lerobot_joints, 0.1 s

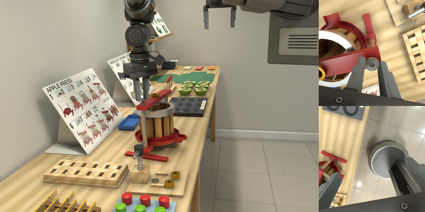R joints 136 35 -115 126 -71 32 -137, 420 -238 444, 0 0 -100, -70 -71 0, 110. L joints 104 27 -118 100 -66 8 142, 533 221 235, 0 0 -100, 35 94 0, 23. Torso joints 815. Base. Camera -46 1069 511, 49 -82 -29, -86 -50 -5
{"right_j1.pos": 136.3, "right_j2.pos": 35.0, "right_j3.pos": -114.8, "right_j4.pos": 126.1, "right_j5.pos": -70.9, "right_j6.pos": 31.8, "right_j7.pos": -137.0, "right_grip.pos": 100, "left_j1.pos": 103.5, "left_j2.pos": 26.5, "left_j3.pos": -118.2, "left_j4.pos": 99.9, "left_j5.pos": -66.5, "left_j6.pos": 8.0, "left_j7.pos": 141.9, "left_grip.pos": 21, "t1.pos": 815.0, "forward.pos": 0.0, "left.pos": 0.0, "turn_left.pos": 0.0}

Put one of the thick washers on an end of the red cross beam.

{"right_j1.pos": 136.3, "right_j2.pos": 35.0, "right_j3.pos": -114.8, "right_j4.pos": 126.1, "right_j5.pos": -70.9, "right_j6.pos": 31.9, "right_j7.pos": -137.0, "right_grip.pos": 100, "left_j1.pos": 102.0, "left_j2.pos": 26.5, "left_j3.pos": -118.5, "left_j4.pos": 99.6, "left_j5.pos": -65.7, "left_j6.pos": 6.5, "left_j7.pos": 141.7, "left_grip.pos": 0, "t1.pos": 815.1, "forward.pos": 0.0, "left.pos": 0.0, "turn_left.pos": 0.0}
